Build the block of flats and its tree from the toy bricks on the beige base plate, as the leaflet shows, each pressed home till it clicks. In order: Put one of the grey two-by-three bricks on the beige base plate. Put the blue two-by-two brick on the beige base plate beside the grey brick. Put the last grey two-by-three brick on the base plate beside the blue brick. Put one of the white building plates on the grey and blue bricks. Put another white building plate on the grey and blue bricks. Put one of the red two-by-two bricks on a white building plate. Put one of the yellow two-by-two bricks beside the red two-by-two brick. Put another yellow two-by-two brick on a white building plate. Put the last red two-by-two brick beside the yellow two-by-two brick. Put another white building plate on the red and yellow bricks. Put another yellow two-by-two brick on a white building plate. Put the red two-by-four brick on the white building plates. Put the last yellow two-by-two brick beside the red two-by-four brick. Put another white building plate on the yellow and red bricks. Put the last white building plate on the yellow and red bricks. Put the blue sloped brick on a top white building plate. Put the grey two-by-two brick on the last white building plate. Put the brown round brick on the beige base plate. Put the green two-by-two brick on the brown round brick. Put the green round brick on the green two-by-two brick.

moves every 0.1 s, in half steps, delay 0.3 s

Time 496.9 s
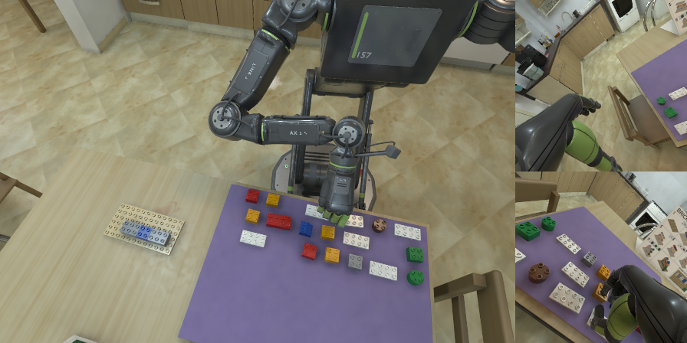C557 R549671326500600498485498401010t517530607i518565608m506543574r490540566l478539560e481639378 L637608312500600500511500599096t515512623i521394624m504394625r487393622l472396602e698593372

R504524504
R498510502
hold
hold
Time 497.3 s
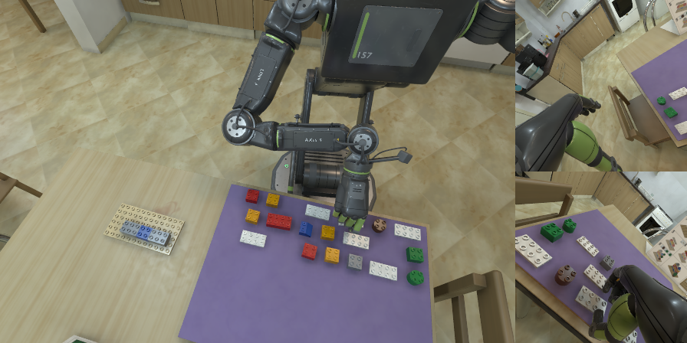C557 R558678326499600498489498401018t517524607i517570607m506543574r490540566l478539560e489644376 L637608312500600500511500599096t515512623i521394624m504394625r487393622l472396602e698593372

R500504502
R500510500
R498512500e498498500
R498510502t501506500i501494501
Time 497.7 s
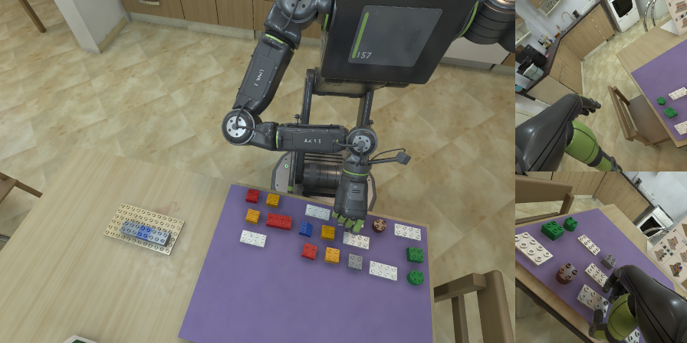C557 R558679326499600498489498401018t517524607i517570607m506543574r490540566l478539560e489644376 L637608312500600500511500599096t515512623i521394624m504394625r487393622l472396602e698593372

R498506502t500507500i500498500
R498504502t500504498i500497498m500500499r500500499l501500499
R498504502t500504498i500497498m500500497r500501498l501501498
R498504500t501504498i501495499r500500497l501500497
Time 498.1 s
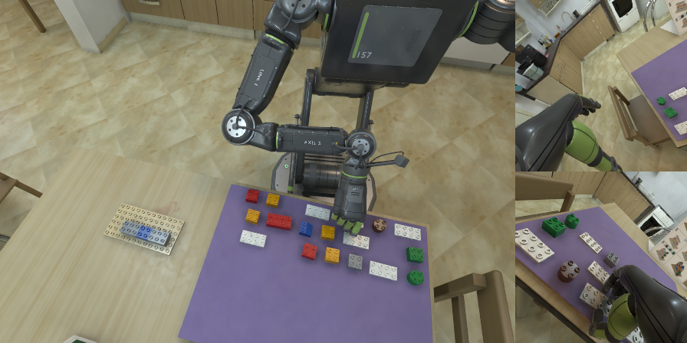C557 R558681326499600498489498401015t517526607i517568608m506543574r490540566l478539560e488644376 L637608312500600500511500599096t515512623i521394624m504394625r487393622l472396602e698593372

Rt501505498i501495499m500500497r500500497
Rm500500497r500500497l500500498
hold
Rm500500497r500501498l500501498
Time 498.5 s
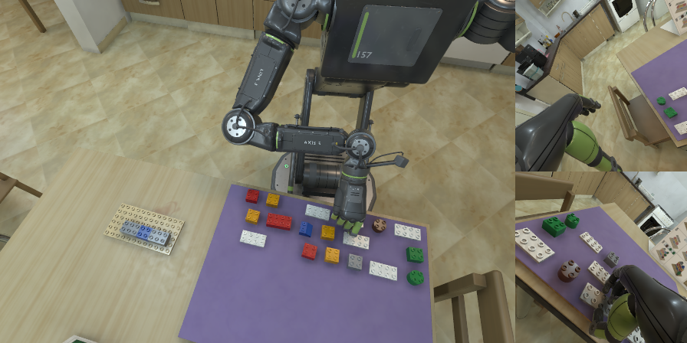C557 R558682326499600498489498401015t517526606i517568607m506544571r490540563l479539557e488644377 L637608312500600500511500599096t515512623i521394624m504394625r487393622l472396602e698593372

hold
R498500502
R498496502
R496484502
R484452502t500507498i500495499r500501499
R464426500500502500500i500495498m500501499l500500499
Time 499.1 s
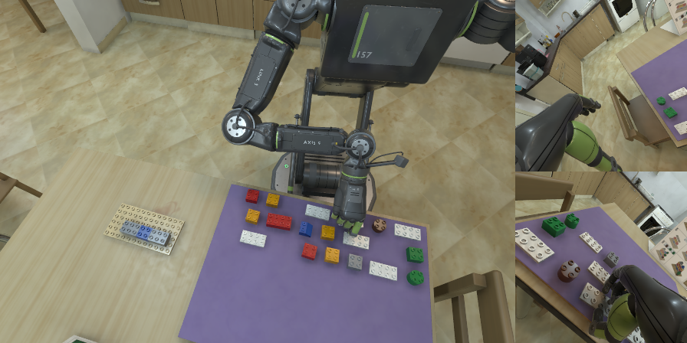C557 R558682326499600498489498401015t517526606i517568607m506544567r490541560l479540554e488644377 L637608312500600500511500599096t515512623i521394624m504394625r487393622l472396602e698593372

R431444498500502498500t500507498i501494498r500501498e443466511
R403476495500504498500t501508497i502492497l500501499e416466538
R389494497t501509497m500500499l500501499e412466555
R389498497500502498500t501509496i501491496m500500498r500500499e415464562
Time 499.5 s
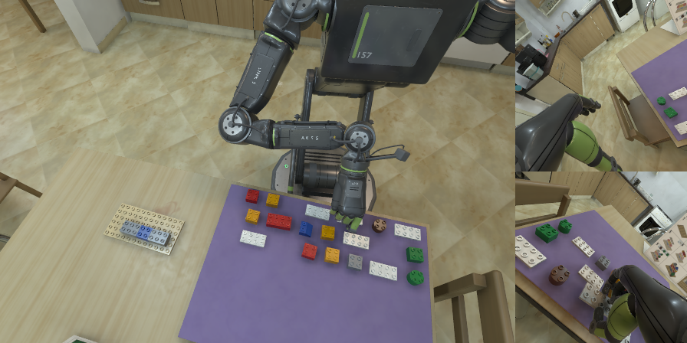C557 R554673326499600498488498401013t517527606i517567607m506544567r490542560l479540554e486641376 L637608312500600500511500599096t515512623i521394624m504394625r487393622l472396602e698593372

R391500497500504498500e421460566
R391498497t501511495i501490496m500500498r499501498l500500499
R391498497500502500500
R389500497500504498500
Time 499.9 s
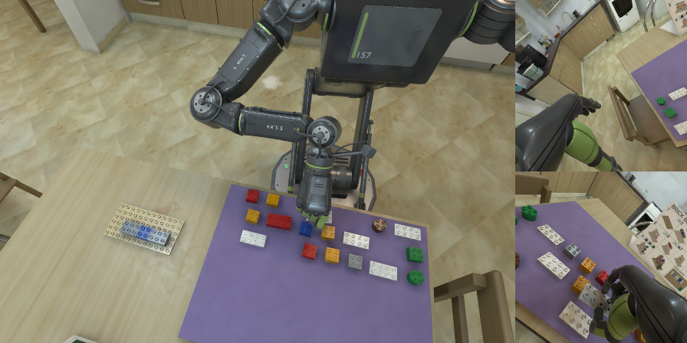C557 R532670325501600497486498401013t517527607i518567607m506544565r490542558l478541553e467634386 L637608312500600500511500599096t515512623i521394624m504394625r487393622l472396602e698593372

R389500495500504498500
R391500495
R391498497500504498500
R391498497
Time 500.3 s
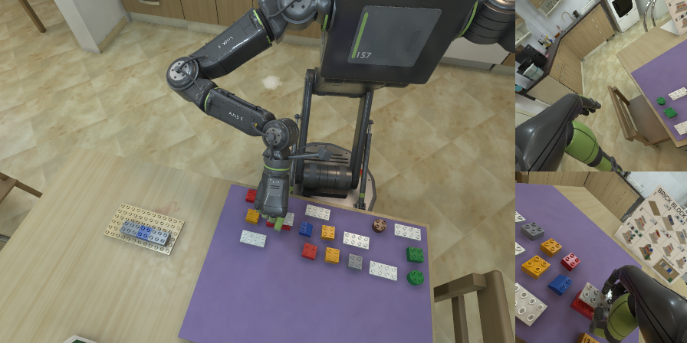C557 R507670324502600497483497401013t518528607i517567607m506544563r489543556l478541552e453623402 L637607312500600500511500599096t515512623i521394624m504394625r487393622l472396602e698593372

R393498496500504500500
R393498496
R391498497498502498500
R391498497498504498500
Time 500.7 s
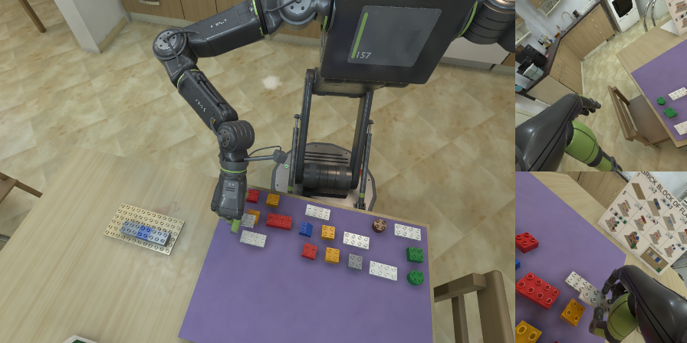C557 R483669323503600497481498402013t518528607i517567607m506544563r489543556l478541552e446613414 L637608312500600500511500599096t515512623i521394624m504394625r487393622l472396602e698593372

R391498497500504498500
R393498494
R393498494500504500500
R393498494500504500500
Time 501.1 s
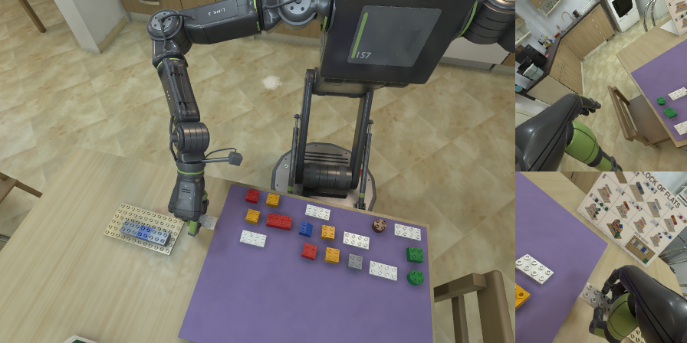C557 R459669322504600496478497402013t518528607i517567607m506544563r489543556l478541552e444606420 L637607312500600500511500599096t515512623i521394624m504394625r487393622l472396602e698593372

R393498494
R399498496498502500500e503510473
R419500497
R445502498500502500500
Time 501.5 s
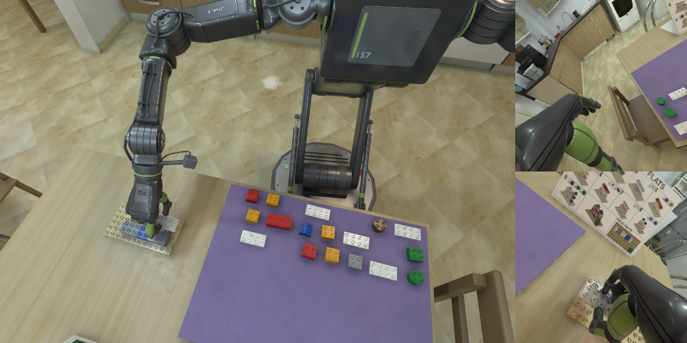C557 R434669320505600496476497403013t518528607i517567607m506544563r489543556l478541552e444605420 L637607312500600500511500599096t515512623i521394624m504394625r487393622l472396602e698593372

R472506501
R490506501
hold
hold
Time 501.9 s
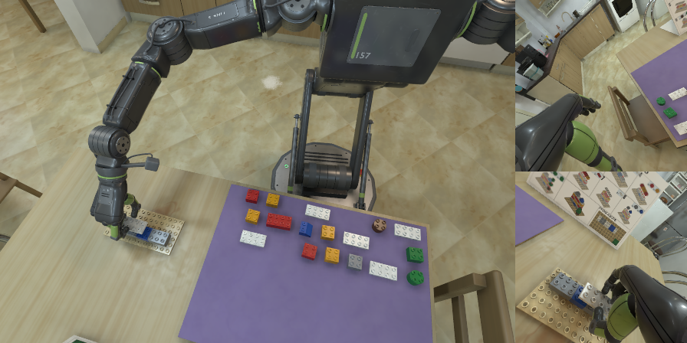C557 R416670320506600495474497403013t518528607i517567607m506544563r489543556l478541552e445608415 L637607312500600500511500599096t515512623i521394624m504394625r487393622l472396602e698594372

hold
hold
hold
R504496502
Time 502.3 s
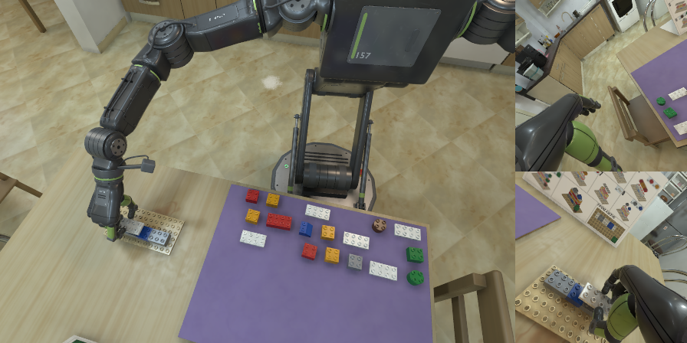C557 R415671320506600495474497403013t518528607i517567607m506544563r489543556l478541552e445609414 L637607312500600500511500599096t515512623i521394624m504394625r487393622l472396602e698593372

hold
hold
hold
R500506502496500504500
R500516502495500509500
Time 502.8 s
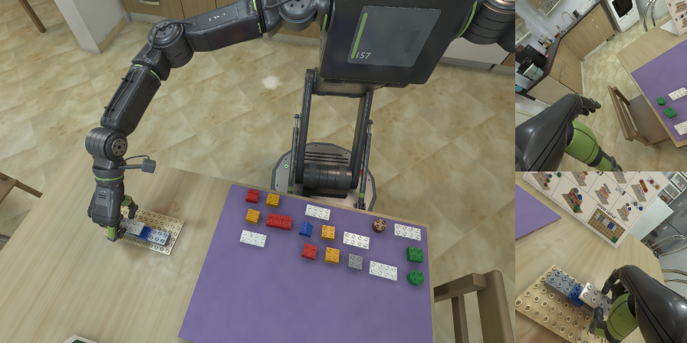C557 R415671320505600495474497403013t518528607i517567607m506544563r489543556l478541552e445609414 L637607312500600500511500599096t515512623i521394624m504394625r487393622l472396602e698593372

R502514502
R502506502t500511496m500501499l501501499
R502502502
R502500502
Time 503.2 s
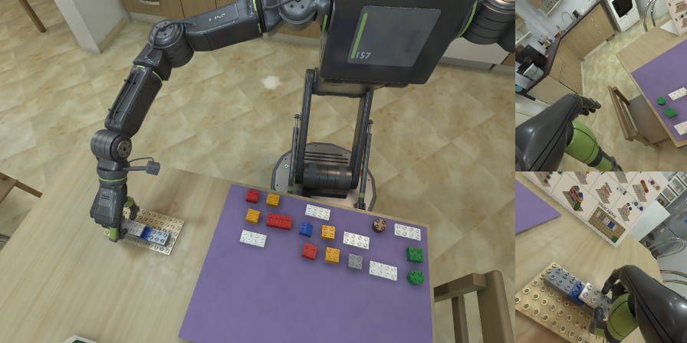C557 R415674320502600494474494404013t518528607i517567607m506544563r489543556l478541552e445609415 L637607312500600500511500599096t515512623i521394624m504394625r487393622l472396602e698593372

hold
R504498504
R502498502
R500498498
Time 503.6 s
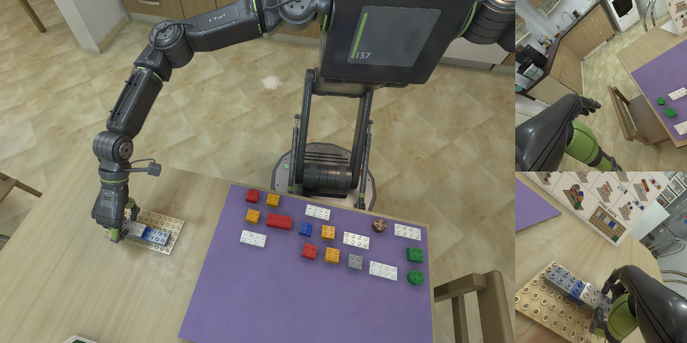C557 R415674320502600493474494404014t517528607i517566607m506545562r489543556l478542551e445610415 L637607312500600500511500599096t515512623i521394624m504394625r487393622l472396602e698593372

R498498500
R498500502
R498500504
R502502504
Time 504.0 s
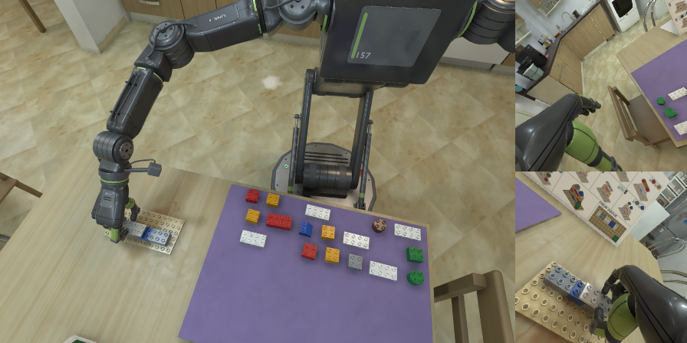C557 R415675319502600493474494404014t517527607i517566607m506545562r489543556l478542551e445610415 L637607312500600500511500599096t515512623i521394624m504394625r487393622l472396602e698593372

R502508502
R502514502
R502520504502498500500
R502526504
R502530504
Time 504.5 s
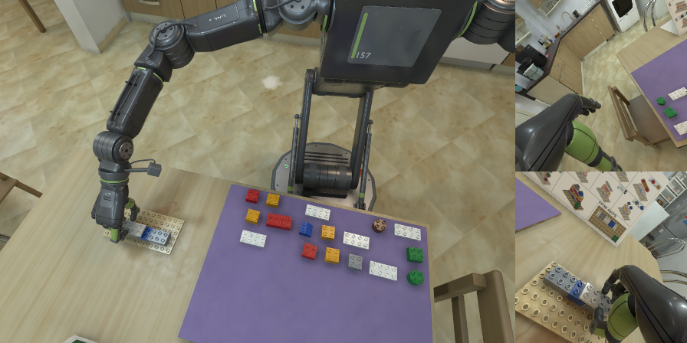C557 R415675319501600493474494404014t517527607i517566607m506545562r489543556l478542551e446610414 L637607312500600500511500599096t515512623i521394624m504394625r487393622l472396602e698593372

R504534504
R504540504
R502544504
R502542504
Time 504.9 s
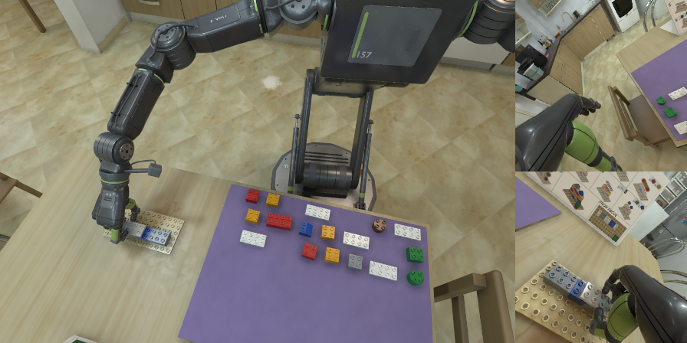C557 R415676319501600492474493404014t517527606i517567606m506545562r489543556l478542551e446611414 L637607313500600499511501599096t515512623i521394624m504394625r487393622l472396602e698593372

hold
hold
R502526504t501508499i501492499
R502512504t500503500i500497500
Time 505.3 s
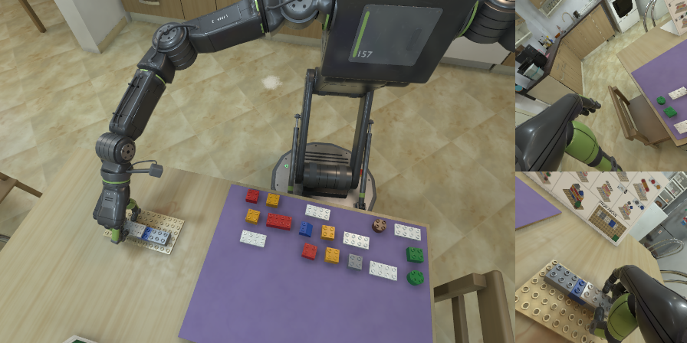C557 R415676319501600491474492404014t517527605i518568605m506545562r489543556l478542551e446612414 L638607313500600499511501599096t515512623i521394624m504394625r487393622l472396602e698593372

R502504504504500500500t500499500i500501500
R504500504500500500500t500496501i500503500
R504496504498500500500i500504500
R504492502t499497500
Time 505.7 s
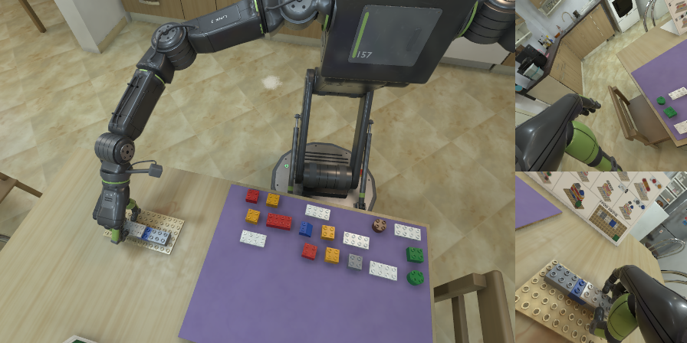C557 R415676319501600493474493404014t517527605i517567605m506545562r489543556l478542551e446611414 L637607313500600500511500599096t515512623i521394624m504394625r487393622l472396602e698594372

R506482501t499498499m500500501r500500501l500500501
R516474498t500500501i499501502m500498512r501497510l501497509
R544476495t500503501i499499502m500498511r501497509l501497508
R575482491t501501501m500499509r500499507
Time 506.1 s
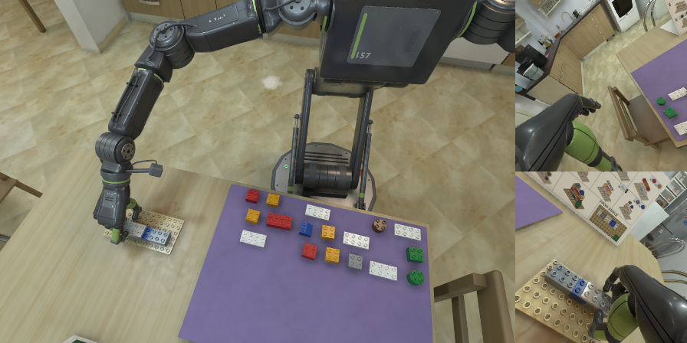C557 R415676320501600492474493404020t517524606i518571605m506545562r489543556l478542551e445610415 L637607312500600500511500599096t515512623i521394624m504394625r487393622l472396602e698594372

R595490487t500503499i500497500m500500502r500500501
R605494486500500502500t500499500i500500501m500500501r500500501
R609498485i500500501
R607498485
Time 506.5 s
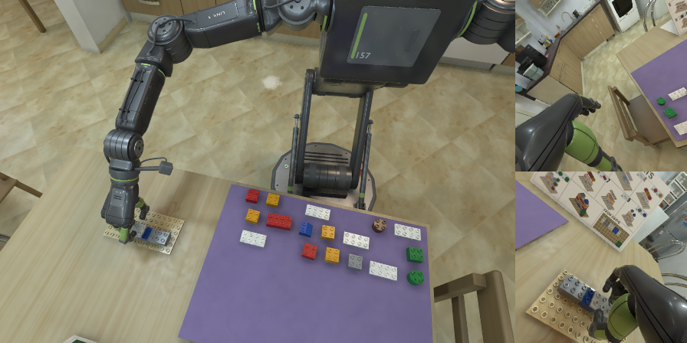C557 R424672318501600493474493404018t517525606i517571607m506543573r490540565l479539559e445608417 L637607312500600500511500599096t515512623i521394624m504394625r487393622l472396602e698593372

R609498483e507516477
R607498483
R607498483502500500500
R609500485
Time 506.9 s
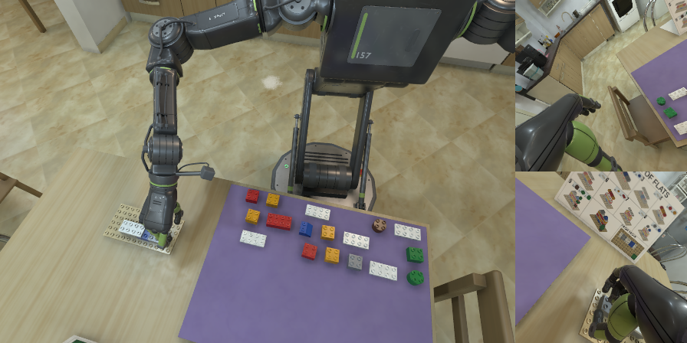C557 R448672314500600493475493403018t517524606i517570608m506543574r490540566l479539559e445610416 L637607312500600500511500599096t515512623i521394624m504394625r487393622l472396602e698593372

R609498485
R609498485
R607498485
R607498485e541534439
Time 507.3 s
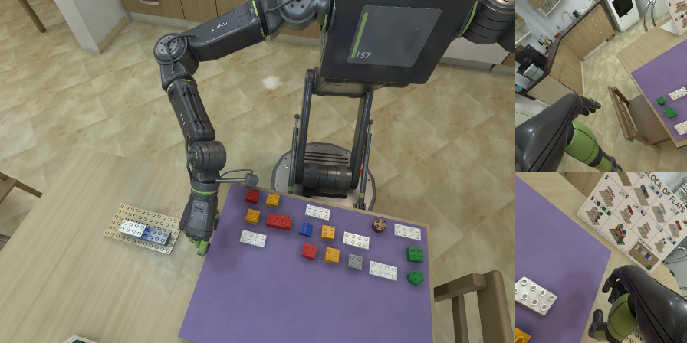C557 R474672310501600495475495403018t517524606i517570608m506543574r490540566l479539559e450618405 L637608312500600500511500599096t515512623i521394624m504394625r487393622l472396602e698593372

R607500485502498502500e547532436
R607498483e553532435
R607500483e559532437
R605498486e565528438
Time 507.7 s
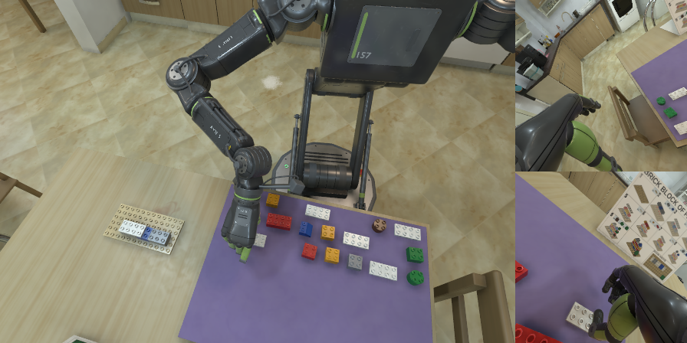C557 R495673307501600495475496403018t517524606i517570608m506543574r490540566l479539559e456624396 L637607312500600500511500599096t515512623i521394624m504394625r487393622l472396602e698593372

R605498486e571526439
R607500485e578522441
R607500485e582518444
R605498484500500500500e586512448
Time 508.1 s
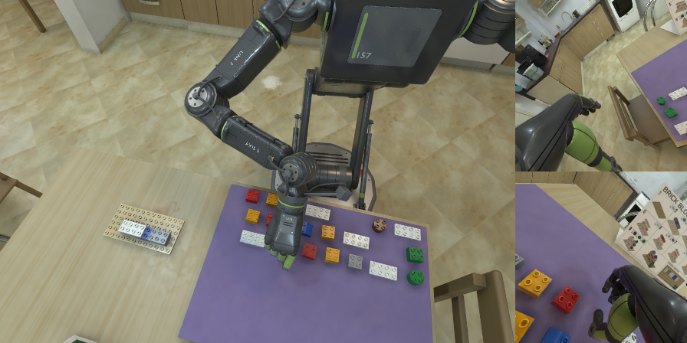C557 R519673303500600496475497403018t517524606i517570608m506543574r490540566l479539559e469631382 L637608312500600500511500599096t515512623i521394624m504394625r487393622l472396602e698593372

R605500486e589508453
R605498486
R603498484500500502500
R597502487
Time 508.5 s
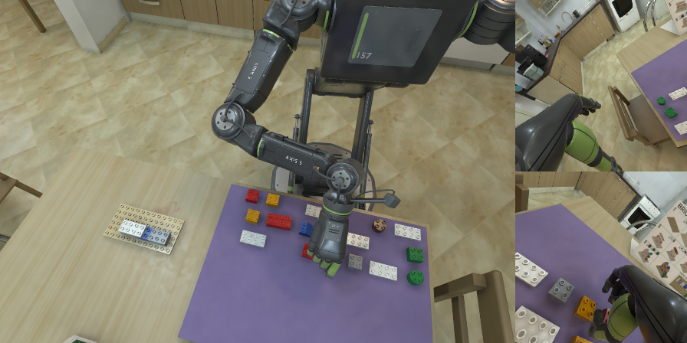C557 R543673299500600497475497403018t517524606i517570608m506543574r490540566l479539559e486635370 L637608312500600500511500599096t515512623i521394624m504394625r487393622l472396602e698593372

R573510491
R546518495500500498500
R520516500
R506510501
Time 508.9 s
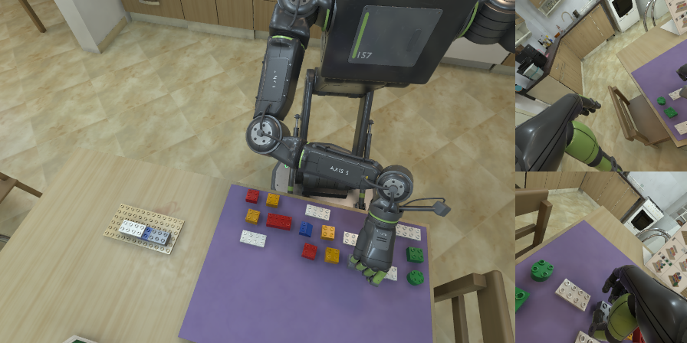C557 R568674295499600498476498403018t517524606i517570608m506543574r490540566l479539559e510636361 L638608312500600500511500599096t515512623i521394624m504394625r487393622l472396602e698593372

hold
hold
hold
hold
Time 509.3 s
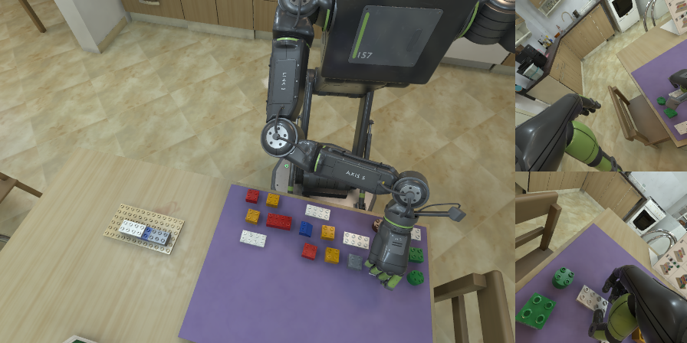C557 R572678294500600499475499403018t517524606i517570608m506543574r490540566l479539559e513637361 L637608312500600500511500599096t515512623i521394624m504394625r487393622l472396602e698593372

R496498502
R494498503
R494498503
hold
hold
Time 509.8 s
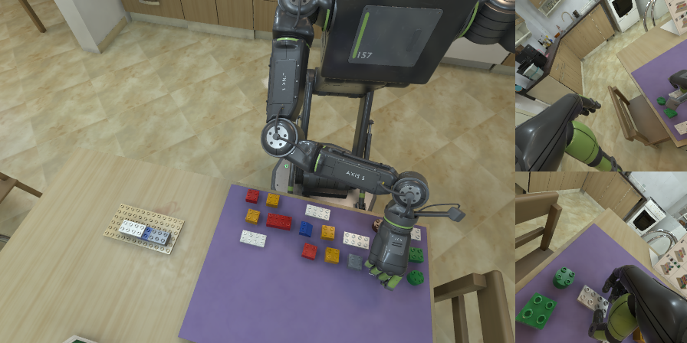C557 R572678294500600499475498403018t517524606i517570608m506543574r490540566l479539559e513637361 L637608312500600500511500599096t515512623i521394624m504394625r487393622l472396602e698593372

hold
R500504500e502494496
R500510498500498500500
R498512498
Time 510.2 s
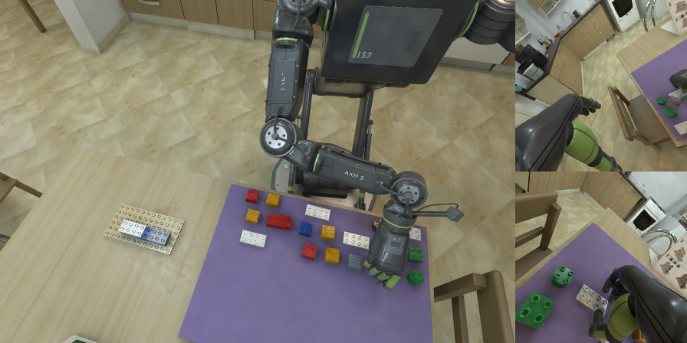C557 R572678294500600498475498403018t517524606i517570608m506543574r490540566l479539559e513637361 L637608312500600500511500599096t515512623i521394624m504394625r487393622l472396602e698593372

R498514502t501506500i501494500
R498508502t500507500i500497499
R500504502t500504499i500496498m500500499r500500499l500500499
Rt500502500i500499499m500501500r499500500l500500501
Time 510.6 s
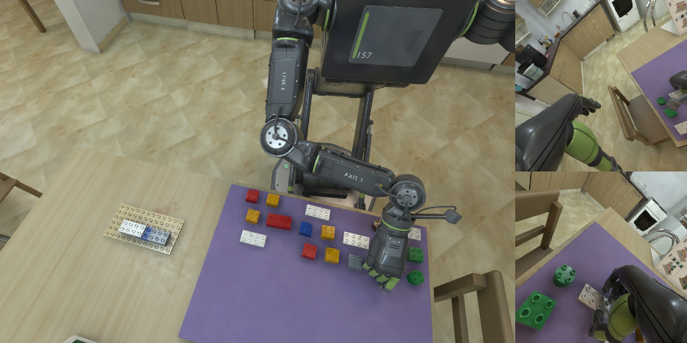C557 R572680294500600499476499403018t517524606i517570608m506543574r490540566l479539559e513637361 L637608312500600500511500599096t515512623i521394624m504394625r487393622l472396602e698593372

R498502502t501500499i501495499m500500499r500500499l500500499
R498502502m500500498r500501498
Rt501501499m500500497r500500497l500500498
Rm500500497r500500497l500501498
Rr500500498
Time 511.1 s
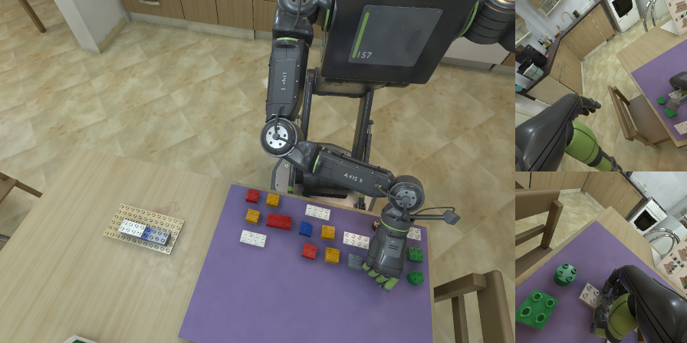C557 R572681294500600498476498403012t517528606i517566607m506544574r490540565l479539559e513637361 L637608312500600500511500599096t515512623i521394624m504394625r487393622l472396602e698593372

Rm500500498l500500499
R498500502r500501499
R498496502
R496484502t500502499i500495499l501500499
R478456505t500503499
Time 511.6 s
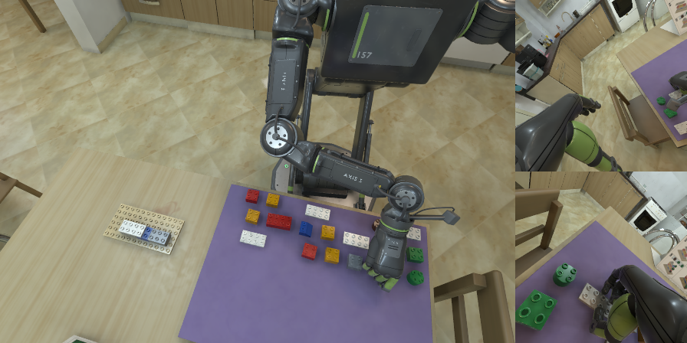C557 R572681294500600498476498403012t517528606i518566607m506544570r490540562l478540556e513637361 L637608312500600500511500599096t515512623i521394624m504394625r487393622l472396602e698593372

R453436508t500504499i501494498m500500499r500500499
R423452511t500505498i501493497m500500498l500501499
R401480516t500506498r500501498e414494522
R393496517500502500500t500507497i502492497m500500498l500501498e409496531
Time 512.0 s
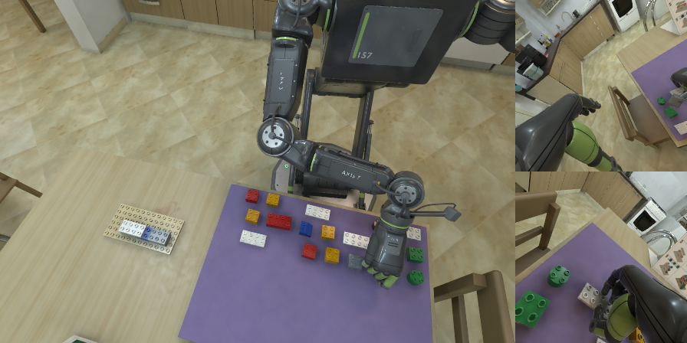C557 R569675294500600498476498403011t518528606i518564608m506544569r490541561l479540556e511636361 L638608312500600500511500599096t515512623i521394624m504394625r487393622l472396602e698593372

R391496517500502498500e412496539
R393496517t500509496i502491496m500501498r500500498e415494544
R393496517e417488548
R393498517t500510496i501489495m500501498r499501498l500501499e421484552
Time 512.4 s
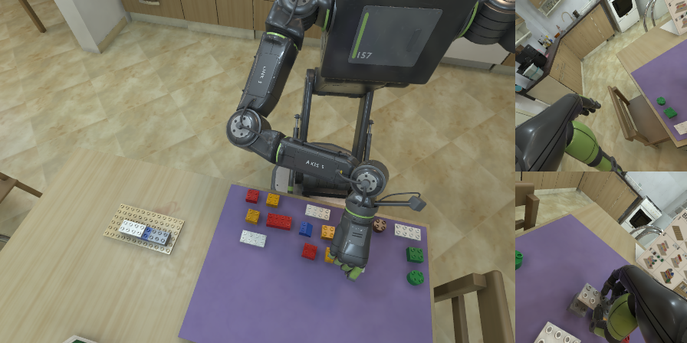C557 R548671297500600498476498403011t518528607i518564608m506544567r490542559l478541554e493634365 L637608312500600500511500599096t515512623i521394624m504394625r487393622l472396602e698593372

R391496517e426480555
R391496517500500498500e430476559
R393498517t500511495m500500499r500500499l500500499
R393496517500502498500
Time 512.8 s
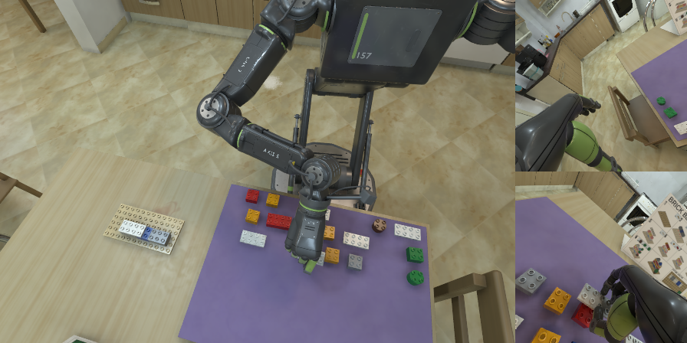C557 R521670301500600497475497403011t518528607i518564608m506545564r490543557l478542553e471631380 L637607312500600500511500599096t515512623i521394624m504394625r487393622l472396602e698593372

R393496517
R393496515
R393498517
R393498517500500498500
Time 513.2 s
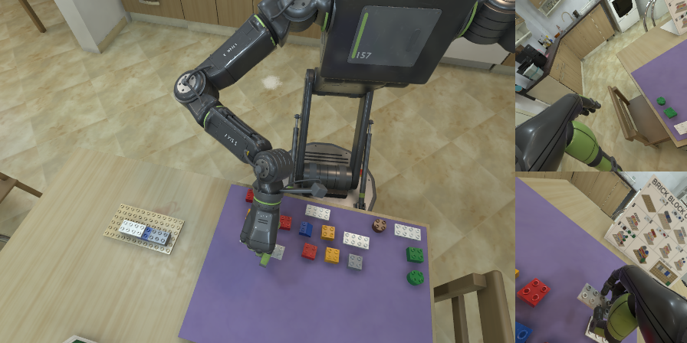C557 R500670304502600497475497403011t518528607i518564608m506545563r490543557l478542552e460627390 L637608312500600500511500599096t515512623i521394624m504394625r487393622l472396602e698593372

R393498517
R393496515e473458543
R395496516e478462537
R395496516498502498500
